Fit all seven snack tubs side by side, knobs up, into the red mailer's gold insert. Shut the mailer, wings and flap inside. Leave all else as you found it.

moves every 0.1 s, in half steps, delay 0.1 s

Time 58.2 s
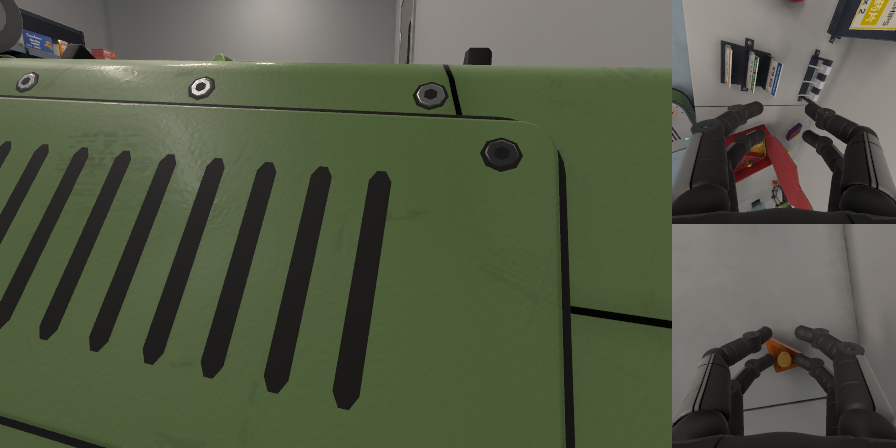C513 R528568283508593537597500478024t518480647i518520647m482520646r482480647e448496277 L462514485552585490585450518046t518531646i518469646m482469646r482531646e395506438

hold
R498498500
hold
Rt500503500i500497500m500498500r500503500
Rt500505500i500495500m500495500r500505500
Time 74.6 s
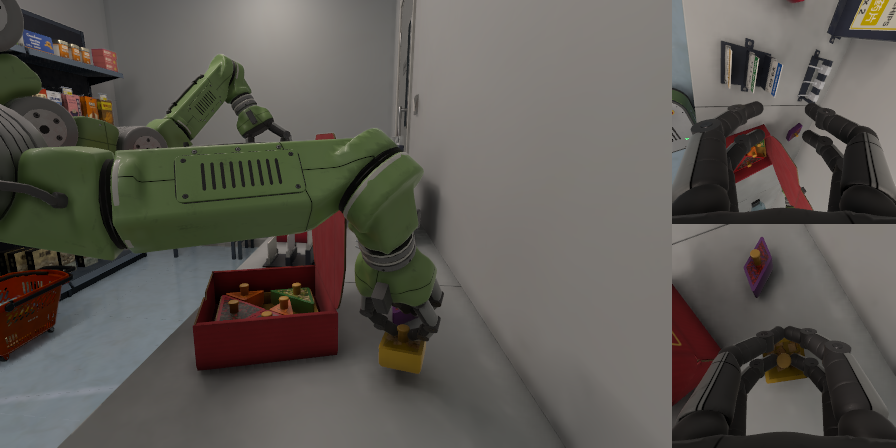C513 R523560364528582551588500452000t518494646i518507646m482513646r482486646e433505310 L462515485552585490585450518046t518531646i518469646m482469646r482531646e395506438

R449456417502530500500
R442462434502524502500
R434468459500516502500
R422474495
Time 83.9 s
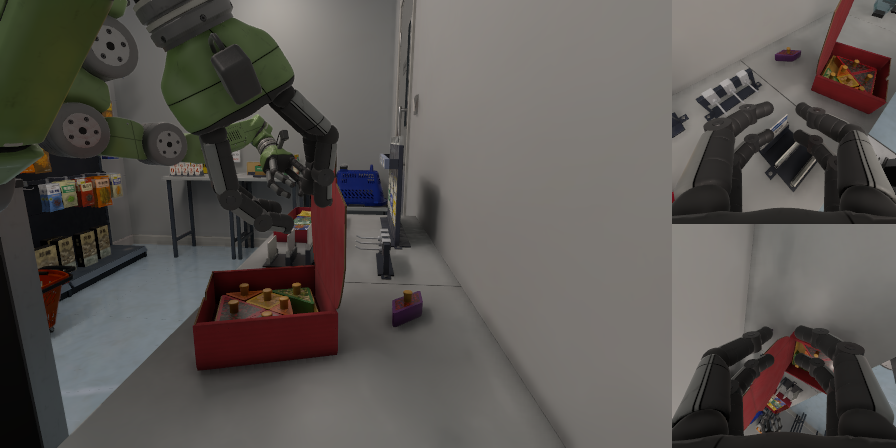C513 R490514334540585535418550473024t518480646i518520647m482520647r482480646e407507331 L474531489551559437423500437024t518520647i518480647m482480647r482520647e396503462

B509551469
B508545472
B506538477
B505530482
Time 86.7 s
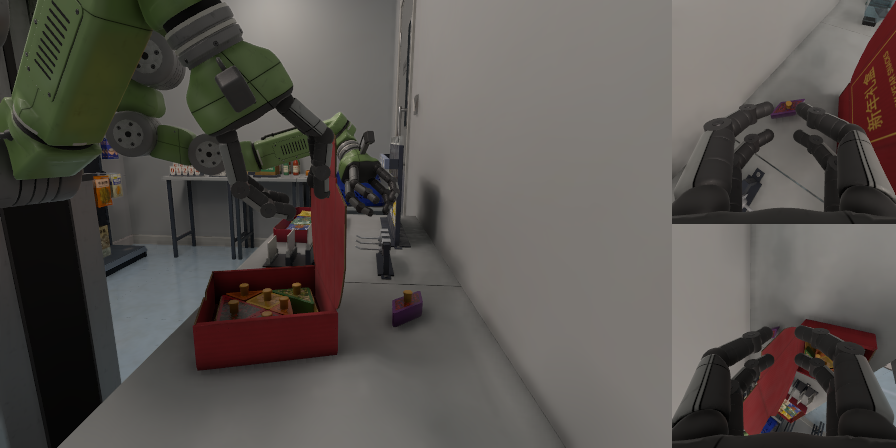C513 R489514346544585530415550483024t518480646i518520647m482520647r482480646e407507356 L523534436534559427409501458024t518520647i518480647m482480647r482520647e424509472

L527560429504536501500
L525558430504536501500
L525560430506536501500
L525560432506534501500
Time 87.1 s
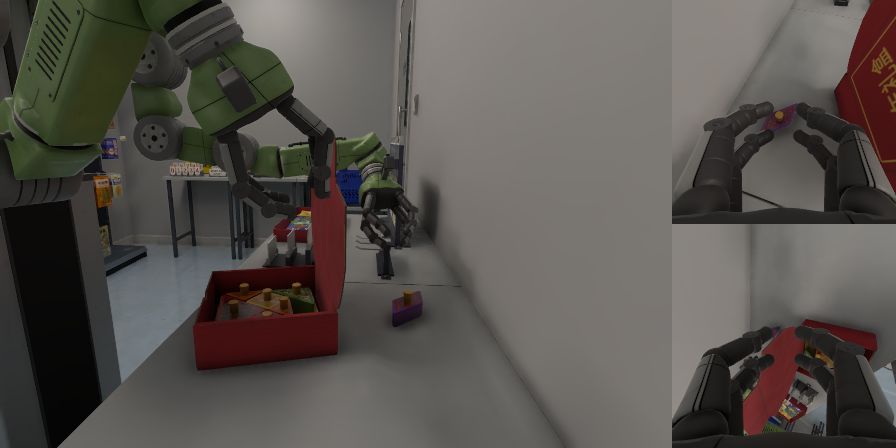C513 R490514346544585530415550483024t518480646i518520647m482520647r482480646e407508356 L528548420514562423402500483024t518520647i518480647m482480647r482520647e440508469

L524556436506530501500
L518544447506520501500
L511528465504512499500
L503514485502506500500
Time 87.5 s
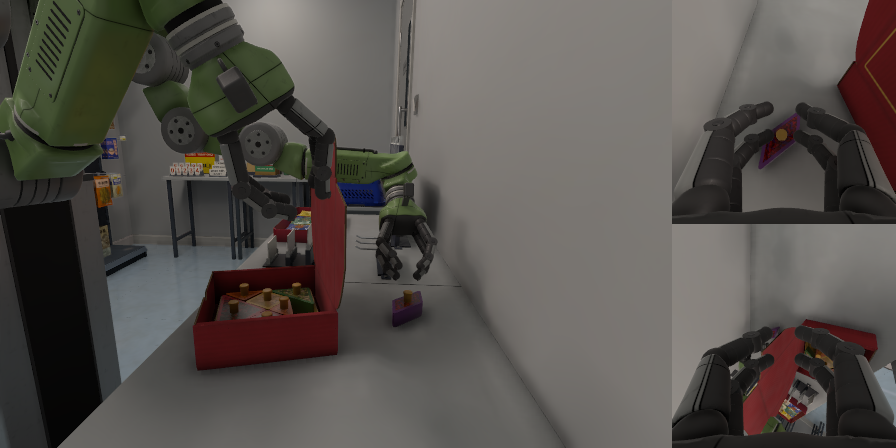C513 R490514346544585530415550483024t518480646i518520647m482520647r482480646e407508356 L532559407499565424400500502024t518520647i518480647m482480647r482520647e456503463

L499502496
hold
hold
hold
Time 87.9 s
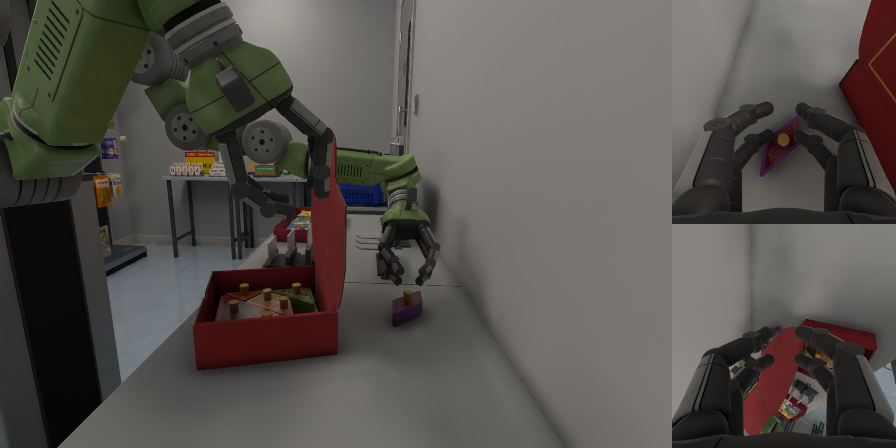C513 R489514346544585530415550483024t518480646i518520647m482520647r482480646e407507356 L533560406497565424400500503024t518520647i518480647m482480647r482520647e459501461

hold
L498500502
L499500504
hold
hold
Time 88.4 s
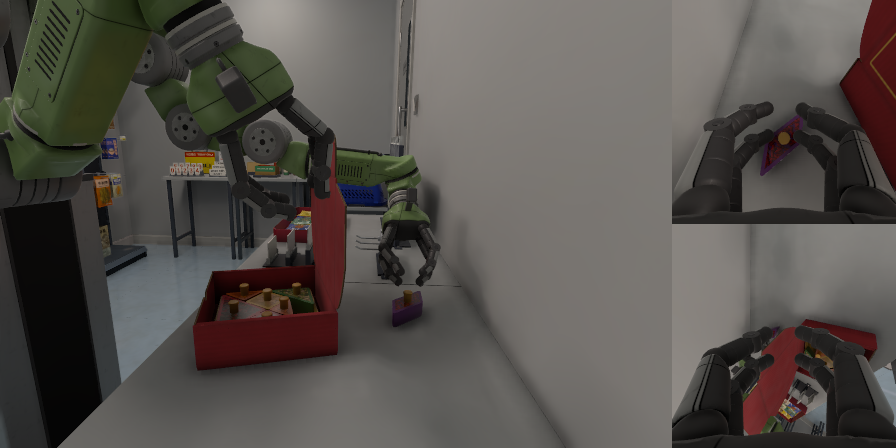C513 R489514346544585530415550483024t518480646i518520647m482520647r482480646e407507356 L533560407497565424400500503024t518520647i518480647m482480647r482520647e459501462

hold
L496512499
L495524497
L496530499
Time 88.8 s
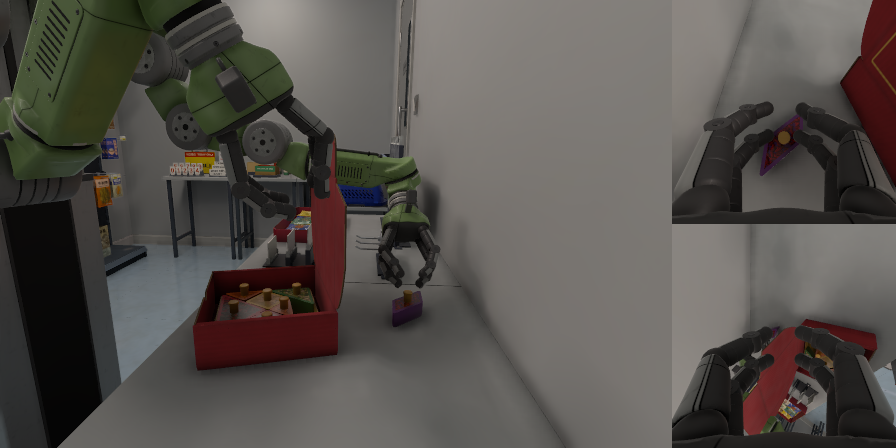C513 R489514346544585530415550483024t518480646i518520647m482520647r482480646e407507356 L533561407497565424400500503024t518520647i518480647m482480647r482520647e459502462

L498526500
L496516501
hold
hold
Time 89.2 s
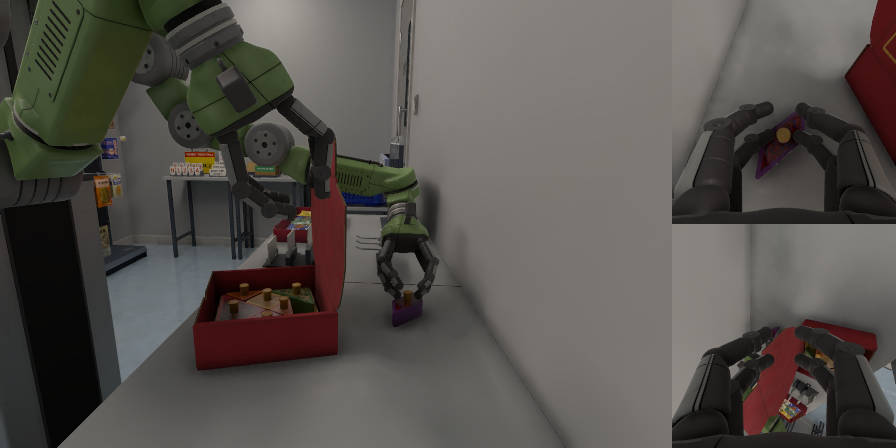C513 R490514346544585530415550483024t518480646i518520647m482520647r482480646e407507356 L533566406497565424400500503024t518520647i518480647m482480647r482520647e460503461

hold
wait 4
Lt500495500i500505500m500505500r500495500
hold
Lt500495500i500505500m500505500r500495500
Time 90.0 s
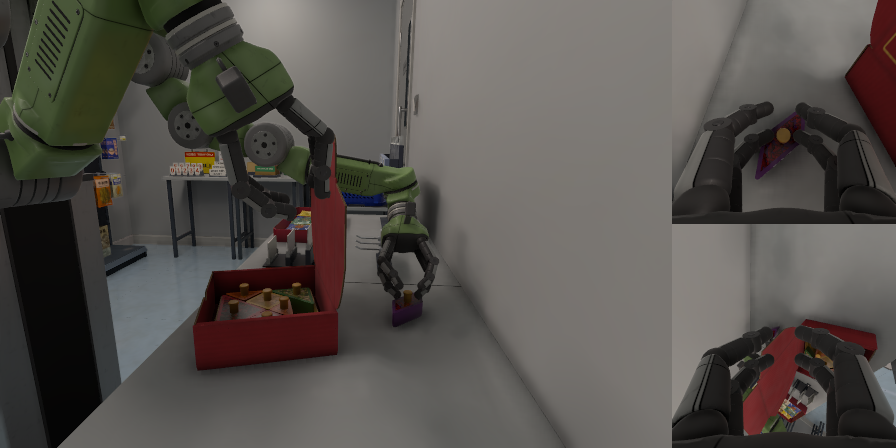C513 R489514346544585530415550483024t518480646i518520647m482520647r482480646e407507356 L533566406497565424400500503023t518519647i518481647m482481647r482519647e460503461

Lt500495500i500505500m500505500r500495500
Lt500495500i500505500m500503500r500495500
Lt500495500i500505500m500501500r500499500
Lt500495500i500505500m500500499r500500499
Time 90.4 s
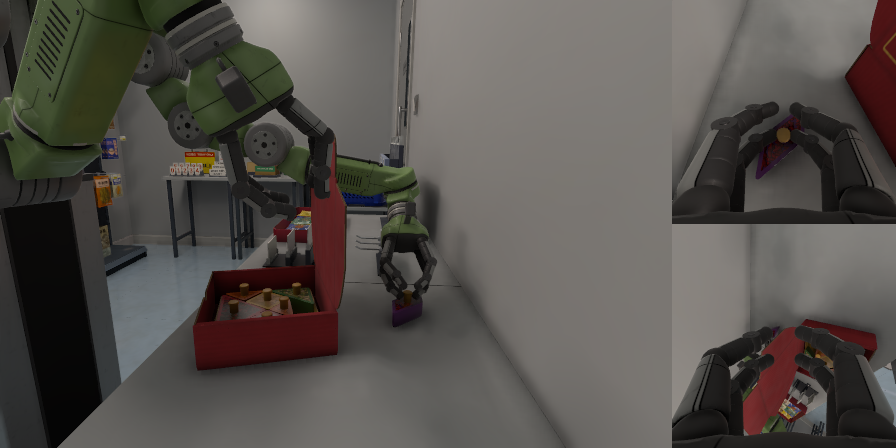C513 R489514346544585530415550483024t518480646i518520647m482520647r482480646e407507356 L533566406497565424400500503009t518512647i518487647m482485647r482515647e460503461

Lt500495500i500505500
Lt500495500i500506500
Lt500499499i500503499m500505499r500495499
Lt500496497i500507496m500510497r500490497
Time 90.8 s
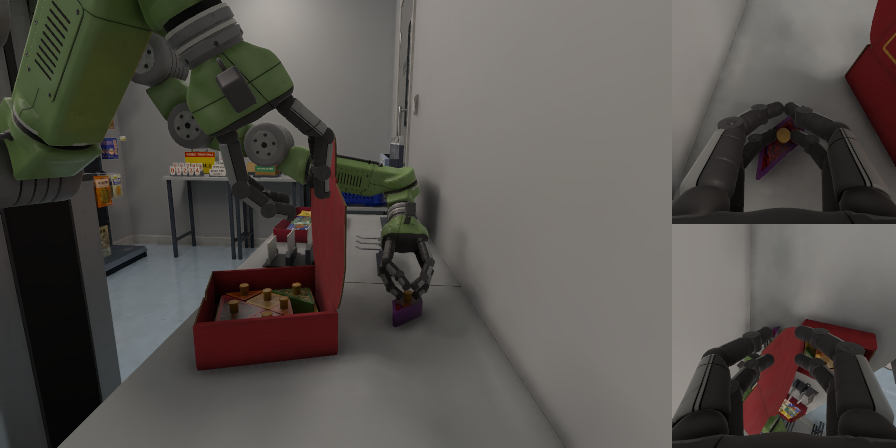C513 R489514346544585530415550483024t518480646i518520647m482520647r482480646e407507356 L533566406497565424400500503000t518507647i518492647m482484647r482516647e460503461

Lt500498498i500504497m500507498r500493498
L498490500500498500500t500498499i500503498
L498478502500494500500
L508470511500486500500
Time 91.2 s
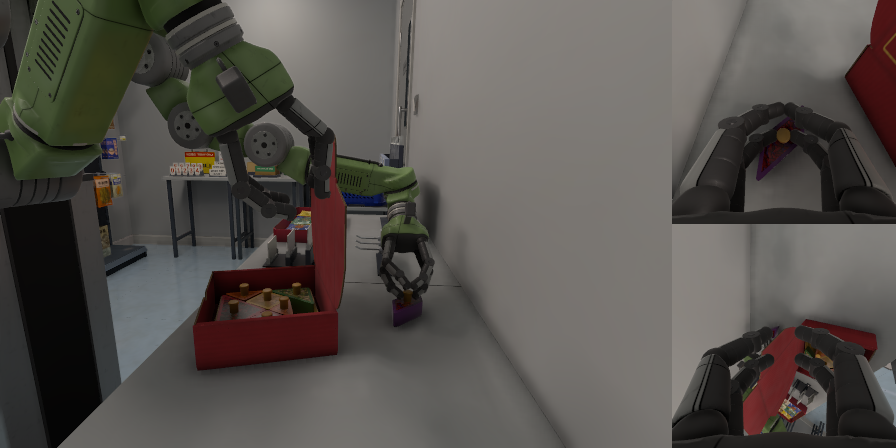C513 R490514346544585530415550483024t518480646i518520647m482520647r482480646e407507356 L533566406498565424400500503000t518507646i518494646m482486647r482514647e460503461

L521468522500478500500
L533472530500470498500
L539484533500466498500
L543492530500466500500
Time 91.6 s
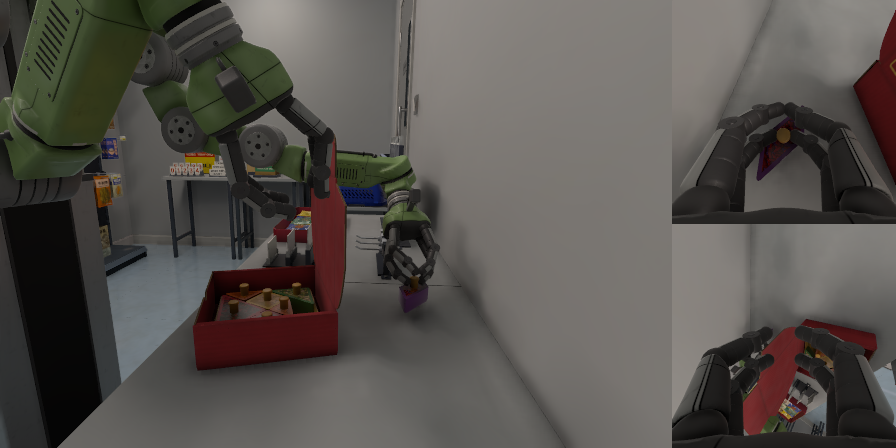C513 R489514346544585530415550483024t518480646i518520647m482520647r482480646e407507356 L537560410509566425401500488000t518507646i518493646m482486647r482514647e456504463

L547498529500466500500
L546506525500466500500
L545516520500468500500
L535522513500474498500
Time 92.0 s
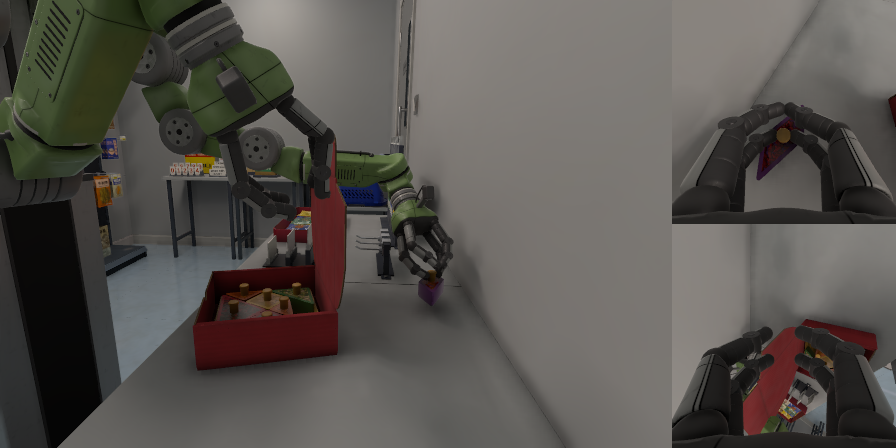C513 R490514346544585530415550483024t518480646i518520647m482520647r482480646e407507356 L548560416527566429407499464000t518507646i518493646m482486647r482514647e455505465

L520528508500484498500
L507524505
L502512502502498500500
hold
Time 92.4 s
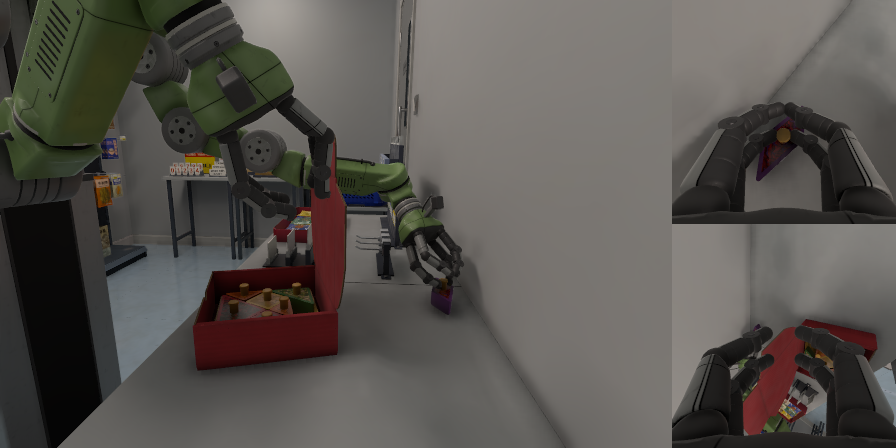C513 R490514346544585530415550483024t518480646i518520647m482520647r482480646e407507356 L553566418535565433412499453000t518507646i518493646m482486647r482514647e456507465

hold
hold
hold
Lm500505498
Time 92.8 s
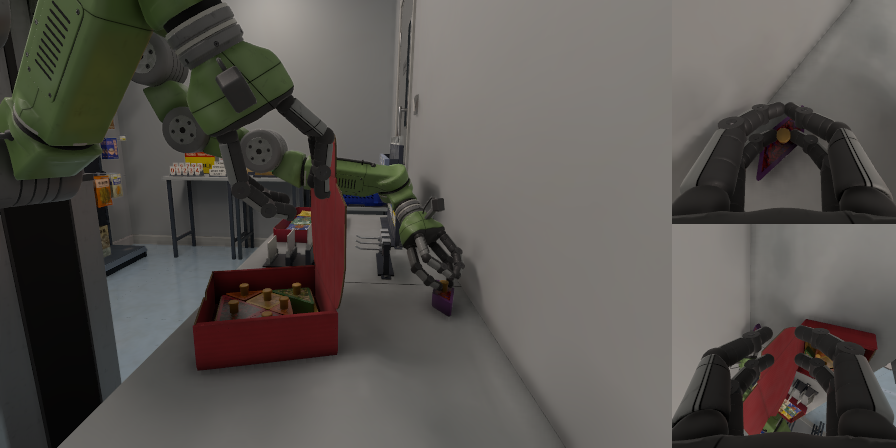C513 R489514346544585530415550483024t518480646i518520647m482520647r482480646e407507356 L554566418536566434412500452000t518507646i518493646m482486647r482514647e456507464

Lt500502500i500499500m500503499r500497499
Lt500508500i500492500m500498499r500502499
Lt500512501i500487501m500495500r500506500
Lt500511501m500495500
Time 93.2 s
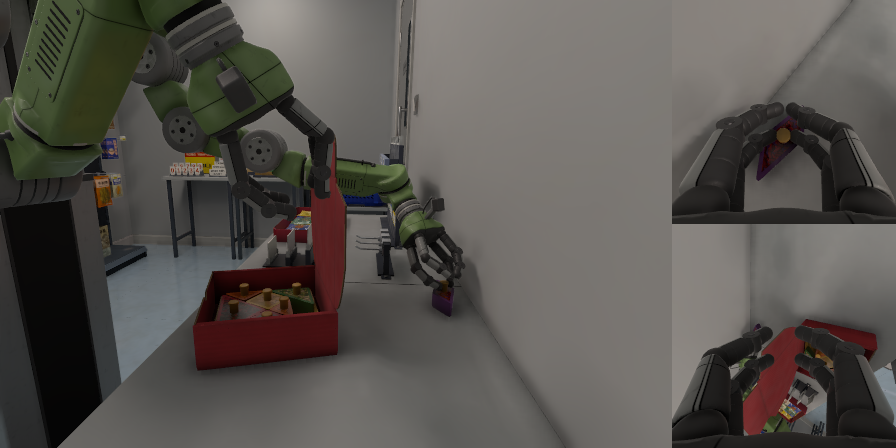C513 R490514346544585530415550483024t518480646i518520647m482520647r482480646e407507356 L554566418536566434412500452005t518511646i518490646m482484646r482515646e456507464

Lm500495500r500505500
Lm500498500r500502500
hold
L496496501
L496482501
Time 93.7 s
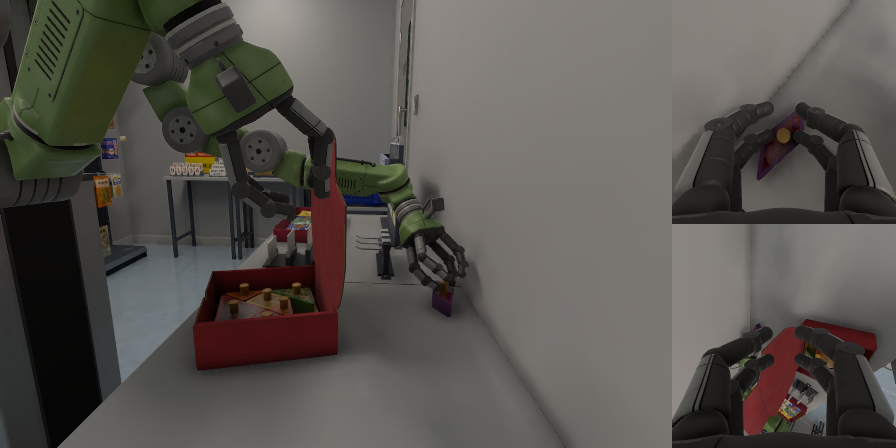C513 R489514346544585530415550483024t518480646i518520647m482520647r482480646e407507356 L554566418536566434412500452024t518520647i518480647m482480646r482520647e456507464

L498466500
L502452500498494498500
L502450498498490498500
L507468495500492500500
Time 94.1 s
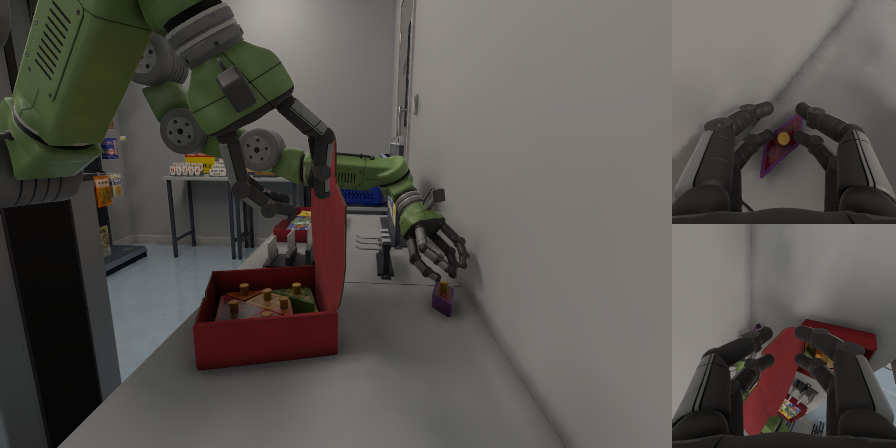C513 R490514346544585530415550483024t518480646i518520647m482520647r482480646e407507356 L554560418537565434413500451024t518520647i518480647m482480646r482520647e454506464

L509492496
L500514502500498500500
L487516507500498500500
L485512507
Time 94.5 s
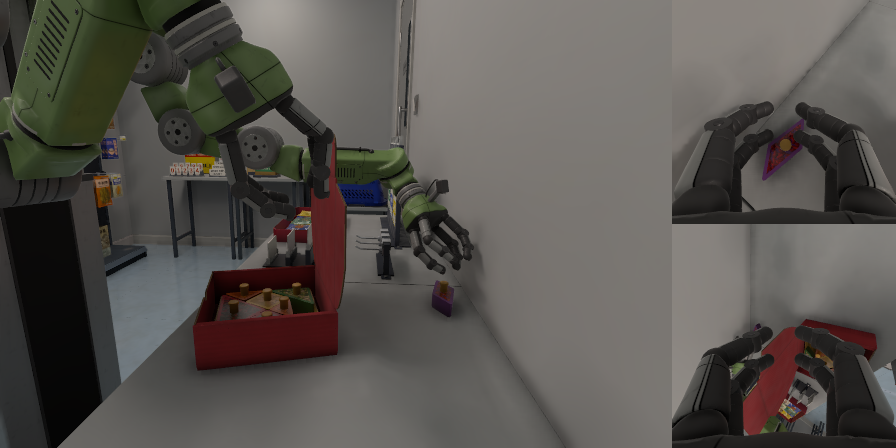C513 R489514346544585530415550483024t518480646i518520647m482520647r482480646e407507356 L555557418540565435415500448024t518520647i518480647m482480646r482520647e454505464

hold
hold
hold
hold
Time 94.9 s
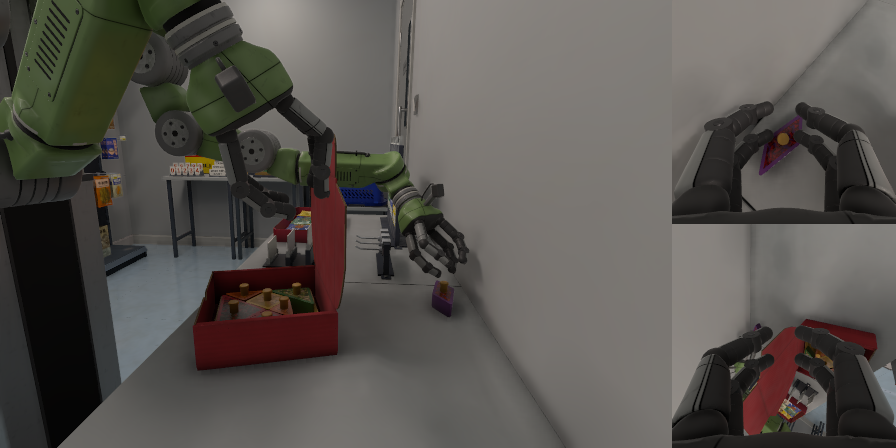C513 R489514346544585530415550483024t518480646i518520647m482520647r482480646e407507356 L554559419540565436415500447024t518520647i518480647m482480646r482520647e452507464

hold
L498514500
L498528500
L498534500
